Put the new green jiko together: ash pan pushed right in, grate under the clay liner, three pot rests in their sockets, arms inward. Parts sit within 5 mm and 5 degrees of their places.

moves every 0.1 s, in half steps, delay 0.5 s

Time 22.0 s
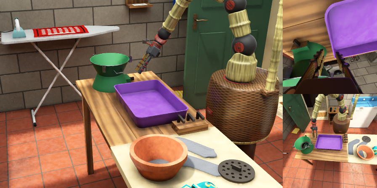C524 R498687767444581481518490402042e586547742

R455494395501512506500e480506437
R463496392497512503500
R471494391496510502500
R482494390496510500500
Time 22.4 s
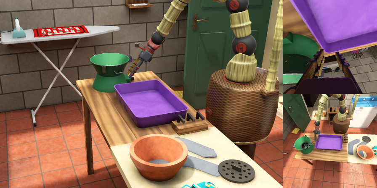C524 R484687747439578486511491401042e582547729

R493494388495510498500
R503494386496510495500
R510496385495510493500
R519496387493510494500
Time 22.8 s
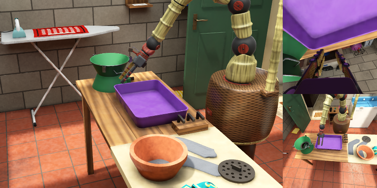C524 R475686724437577491503490401042e580548715

R529498390492510492500
R539496392491508489500
R546496393490508487500
R553500399492508486500
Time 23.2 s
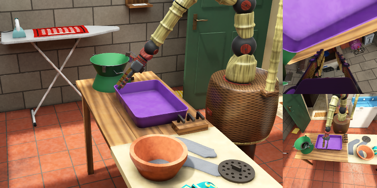C524 R475686700439579494494487401042e584550702

R561500402491508484500
R567498406490508482500
R572500408490508482500
R576502413490506482500
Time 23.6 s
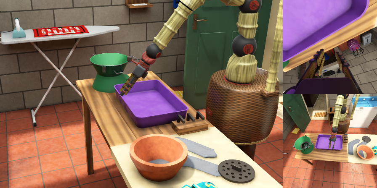C524 R482686677444583493486483403042e589549692

R583502419490506481500
R586500422491506478500
R590502425491506478500
R592502430491504478500e510484467
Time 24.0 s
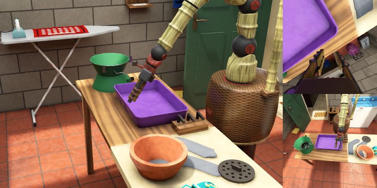C524 R495686657454588492477479405042e592544683

R595500433491504478500e517490473
R597498437491504478500e520492476
R599498441490504476500e519494479
R600500444490504476500e520496481
